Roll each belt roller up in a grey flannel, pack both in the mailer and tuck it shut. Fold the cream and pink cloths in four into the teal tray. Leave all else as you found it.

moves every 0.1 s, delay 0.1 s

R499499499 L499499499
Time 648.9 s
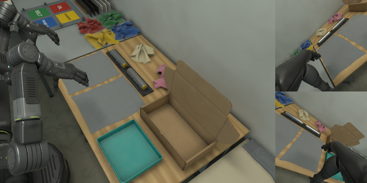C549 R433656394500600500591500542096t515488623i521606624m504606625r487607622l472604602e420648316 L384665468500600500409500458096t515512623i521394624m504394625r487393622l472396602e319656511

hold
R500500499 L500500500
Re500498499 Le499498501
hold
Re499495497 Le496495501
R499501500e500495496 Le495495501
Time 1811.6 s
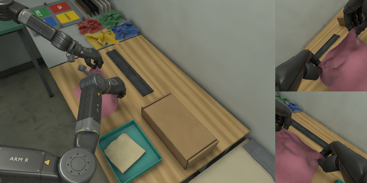C549 R471684406491598519574494567000t516547621i521557625m504555624r487552622l472554610e460639301 L446684445506600503406507467000t510451620i518446625m504443626r487452622l473449609e352614470

R487498492502501498500 L487498491501500497500
R488498491502501498500e500501491 L488498492501500497500e491501502
R488499492502500498500e499501491 L488499493501500497500e492501503
R489500493503500497500e498503491 L489500493501500496500e492503503
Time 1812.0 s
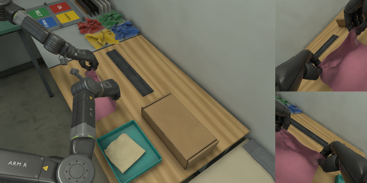C549 R466683403494597522574489566000t516547621i521557625m504555624r487552622l472554610e459640297 L441683442511599504406511468000t510451620i518446625m504443626r487452622l473449609e348614472

R489502492503501497500 L489502493501500495500
R488502492503501497500 L488503492502500495500
R489503493504501496500 L488502493502499495500
R489503493504502495500 L489503493502500495500
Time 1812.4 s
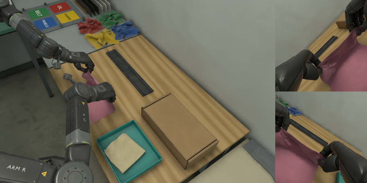C549 R462684401499596527574482564000t516547621i521557625m504555624r487552622l472554610e458643293 L437685439518598506407519467000t510451620i518446625m504443626r487452622l473449609e344618473

R489504493504502495500 L490504493502500494500
R490504493504501495500 L490505493502500494500
R491505493505501496500 L490504494502500494500
R490505493505501496500 L490504494502500493500
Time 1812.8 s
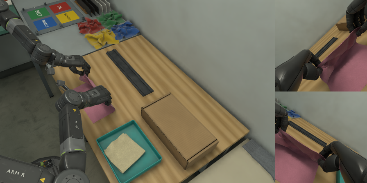C549 R459687398506594533574473561000t516547621i521557625m504555624r487552622l472554610e455648289 L433687437526596509409527468000t510451620i518446625m504443626r487452622l473449609e340623473

R490506494505502495500 L490506494502500493500
R490507494505502494500 L490508494503500493500
R490509494505502494500 L490509494503500492500e494514498
R490510493506501494500 L490510494503500491500
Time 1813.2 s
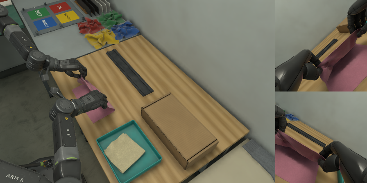C549 R455690396515591539573463557000t516547621i521557625m504555624r487552622l472554610e451654286 L430690435536593513413538470000t510451620i518447625m504443626r487452622l473449609e336629473

R491510493506501494500e490513492 L491510494503500492500
R492509494506502494500e491511493 L491509494502500493500
R493507495505502495500 L493507495502500494500
R494505497503501497500 L495505496502500495500
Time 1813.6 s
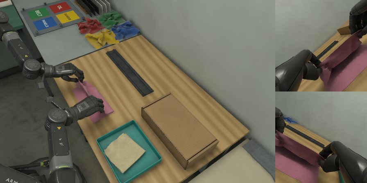C549 R452694394523586546571453552000t516547621i521557625m504555624r487552622l472554610e447658283 L427694433545588516417548471000t510451620i518447625m504443626r487452622l473449609e333635472

L497503497
R499500499501500499500
hold
R499500499500500500500
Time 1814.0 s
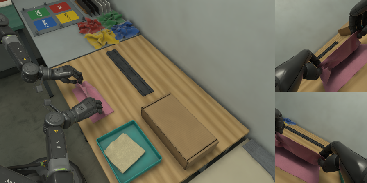C549 R452694393524585548570451551000t516547621i521557625m504555624r487552622l472554610e446660282 L426695432547587517418550472000t510451620i518447625m504443626r487452622l473449609e333636472

hold
hold
R500499500
R501499500 L501499500
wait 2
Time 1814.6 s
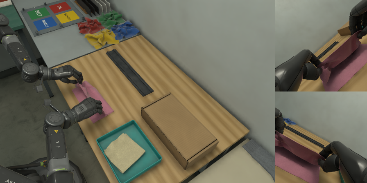C549 R452694393524585547571451551000t516547621i521557625m504555624r487552622l472554610e446660282 L426695432547587517418550472000t510451620i518447625m504443626r487452622l473449609e333636472

L500499500
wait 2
R502497501499499501500 L501496501501499501500
R505495502499497503500 L504494502501498503500
R507492503499496504500 L507491503502497506500
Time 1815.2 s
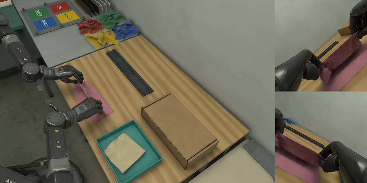C549 R452694394523585547571452553000t516547621i521557625m504555624r487552622l472554610e447658282 L427694433546587518418549471000t509451620i518447625m504443626r487452622l473449609e334635472

R509490504498495505500 L508490505503496507500
R510489505498495506500 L508489505504496508500
R510489505498495507500 L508489505504495509500
R510490505498496507500 L509490506503495509500
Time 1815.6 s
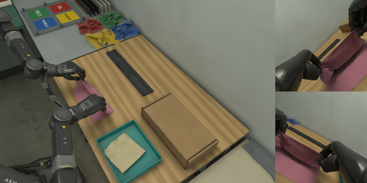C549 R456691396513588546570459558000t516547621i521556625m504555624r487552622l472554610e451652282 L430690435535591523415542469000t509451620i518447625m504443626r487452622l473449609e341631471

R510491505498497507500 L510491506503496508500e520487497
R510493505499499507500 L510493506504496508500
R510494506500500506500 L510494506505496508500
R511496506499501506500 L510496506504496508500
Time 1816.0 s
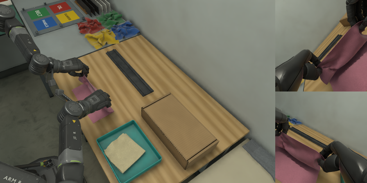C549 R460688398502590544572468562000t516547621i521557625m504555624r487552622l472554610e454647284 L434687438523593530412533465000t510451620i518447625m504443626r487452622l473449609e349627470

R511495507499501507500 L510495507504496508500
R511495507500501508500 L510495507504495509500
R511496507500501507500e506490507 L511496507504496508500
R511496506500501506500 L511497507505496507500
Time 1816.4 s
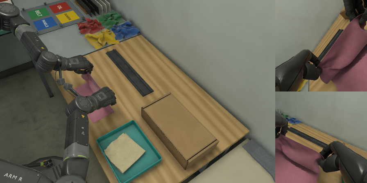C549 R464686401493590544576476561000t516547621i521557625m504555624r487552622l472554610e457644287 L438686441509593536411524461000t510451620i518447625m504443626r487452622l473449609e357624467

R511497507500501506500 L511497508505496507500
R511498507500501505500 L511498508505497506500e515493493
R511498507501501503500 L510498508505498504500e513495493
R511500507502501502500 L510500508505498503500e512497493
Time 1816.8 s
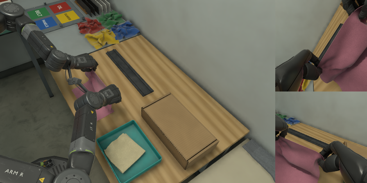C549 R469686404487589544578482560000t516547621i521557625m504555624r487552622l472554610e458641290 L443685445499591543411518458000t509451620i518447625m504443626r487452622l473449609e364622464

R512501508502500502500 L512502508504499502500
R513503508502500501500 L513503509504499502500
R514505508502500501500 L513505509505499502500
R514507509502500501500 L513507510505499501500
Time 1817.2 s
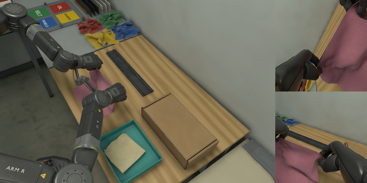C549 R475687408484587546579483559000t516547621i521557625m504555624r487552622l472554610e458641293 L448687449494588548411517458000t509451620i518447625m504443626r487452622l473449609e369623460

R514507509502500501500 L513508510504500501500
R513507508 L512507509503500501500
R511506507501499501500 L510506508503499501500
R508504505 L507505506503499501500
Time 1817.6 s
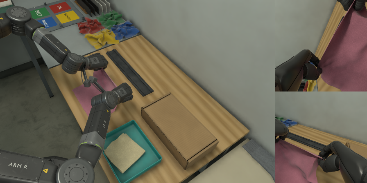C549 R481690412483586548579483559000t516547621i521557625m504555624r487552622l472554610e459642297 L454690453492585552411518458000t509451620i518447625m504443626r487452622l473449609e372625457

R506503503501500500500 L505504504
hold
hold
hold
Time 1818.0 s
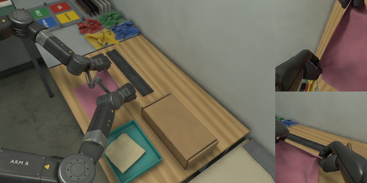C549 R483692413482585549578483560000t516547621i521557625m504555624r487552622l472554610e459642298 L456692455491584554411518458000t509451620i518447625m504443626r487452622l473449609e374626456

hold
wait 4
R498499500 L498499501
hold
hold
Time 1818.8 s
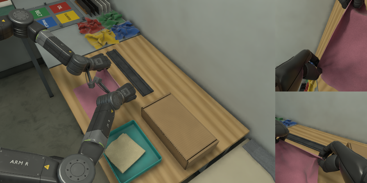C549 R483692413482585549579483559000t516547621i521557625m504555624r487552622l472554610e458642298 L456692455491584554411518458000t509451620i518447625m504443626r487452622l473449609e373626456

hold
hold
R497497498 L497497498501500499500
R495495497 L495495497502500498500e500496501
R493493496499500499500 L493494495502500497500
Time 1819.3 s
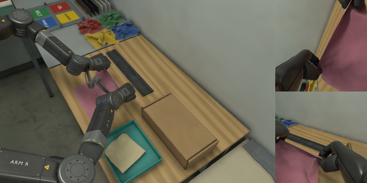C549 R482691413482586549579483559000t516547621i521557625m504555624r487552622l472554610e458642298 L455691454493583555411520458000t509451620i518447625m504443626r487452622l473449609e373625456

R492492495 L492494494502500496500
R491492495499501499500 L490494494502500496500
R490492494e501496495 L490493494502500495500
R490493494499500500500 L490494493502500495500
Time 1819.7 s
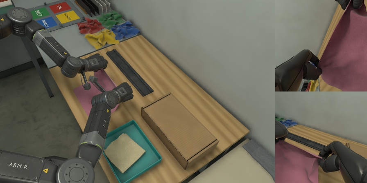C549 R479689411483586548579483559000t516547621i521557625m504555624r487552622l472554610e459642295 L452688452498582558413526459000t509451620i518447625m504443626r487452622l473449609e371625458

R491493494 L490495493502500495500
R490496494500500499500 L489496493503500495500
R489496494 L489496493503500495500
R488497494501500499500 L489497493503500495500
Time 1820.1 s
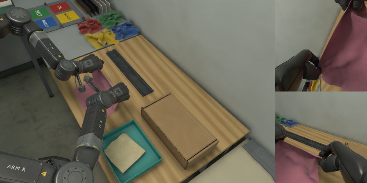C549 R475687408484587547579482559000t516547621i521557625m504555624r487552622l472554610e458641292 L448687449504580560415534461000t509451620i518447625m504443626r487452622l473449609e370626459

R488496493501500498500 L488497493502500495500
R488497492501500498500 L487498493502500495500e498502501
R488497493502499498500 L487498493503499494500e500501500
R488498493502499498500 L488498493503499494500e499504500
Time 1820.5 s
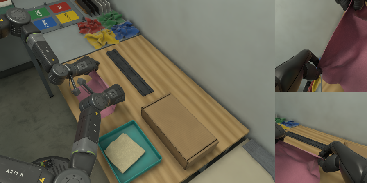C549 R470686405486586549578479559000t516547621i521557625m504555624r487552622l472554610e457643288 L443686446510577563418542462000t509451620i518447625m504443626r487452622l473449609e369627460

R488499492502500497500 L488499492503500494500e498506500
R487500492502500497500 L487500492503500494500
R486501492503500497500 L486502492503500494500
R486502491503500496500 L485503492503500494500
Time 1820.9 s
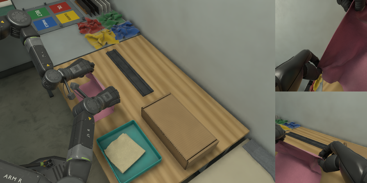C549 R466686402490585552577474558000t516547621i521556625m504555624r487552622l472554610e455647284 L439686443516573566422551464000t509451620i518447625m504443626r487452622l473449609e368630459

R485504491504500495500 L485504491503500494500
R486505492504500495500 L486505492503500494500
R487505492503500496500 L487505492503500494500
R489503493503500496500 L489505494502499495500e502507496
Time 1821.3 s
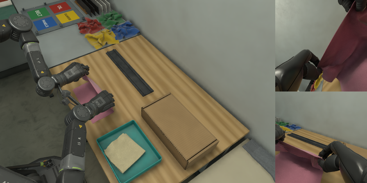C549 R460688399496583556575466557000t516547621i521556625m504555624r487552622l472554610e450652279 L433688440523568569426559466000t509451620i518447625m504443626r487452622l473449609e367634458

R492502495 L492503495502499496500
R495501498501500499500 L496501498501500498500
hold
hold
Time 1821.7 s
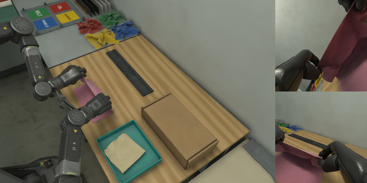C549 R459689398497582558574463556000t516547621i521556625m504555624r487552622l472554610e448654277 L432689438525567570428561467000t509451620i518447625m504443626r487452622l473449609e368635458

hold
hold
R497501498501500498500e499501498 L496500498500500499500
R494503496502500497500 L494503497501500498500
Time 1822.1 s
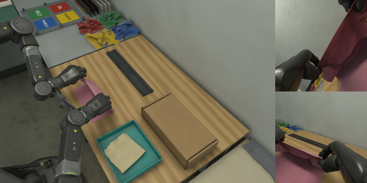C549 R458689398498581558574462556000t516547621i521556625m504555624r487552622l472554610e448654277 L431689438525567570429562467000t509451620i518447625m504443626r487452622l473449609e368636458

R491506494502500496500 L491505495501500498500
R490506494503500496500 L490506494501500497500e496513498
R489508494504500495500 L489507494501500497500e493517497
R489508494504500495500 L489508494501499497500e493517497
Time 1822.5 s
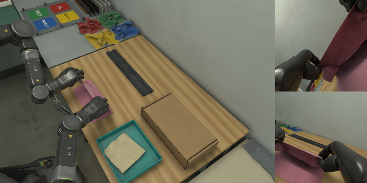C549 R455692395503579561571455554000t516547621i521556625m504555624r487552622l472554610e444659274 L428692436527565571431564468000t509451620i518447625m504443626r487452622l473449609e366641457

R490508494503500495500 L490507495501499497500e494515497
R491508495503500496500 L491508495501500497500e493515497
R492508496502500497500 L493508497e493514497
R493507496502500497500 L494508497501500498500e493513497
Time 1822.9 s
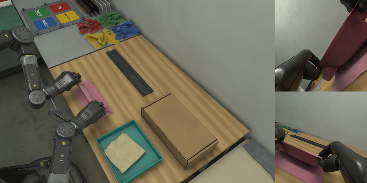C549 R452696393507576564569449552000t516547621i521556625m504555624r487552622l472554610e439663271 L425696434529563572433567468000t509451620i518447625m504443626r487452622l473449609e363647455

R495508496502500497500 L494508497e495512497
R495508497502500498500 L494508497e496510497
R495508497502500498500 L495508497500500499500e496509497
R495506497 L496507498501500498500e495509497
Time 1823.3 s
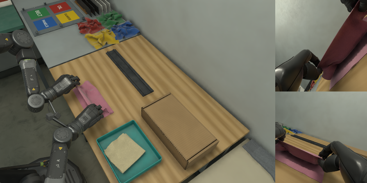C549 R450699392510574566567445551000t516547621i521556625m504555624r487552622l472554610e435667269 L423699433530562573434568469000t509451620i518447625m504443626r487452622l473449609e361651454

R496505498501500498500 L496506498e494509497
R497504499 L497504499e494508498
hold
hold
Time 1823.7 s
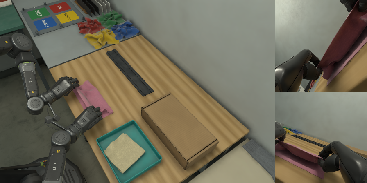C549 R449701391511573567566444550000t516547621i521556625m504555624r487552622l472554610e433668269 L422701432531561573435569469000t509451620i518447625m504443626r487452622l473449609e359654453

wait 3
R500500500
hold
R500499500
hold
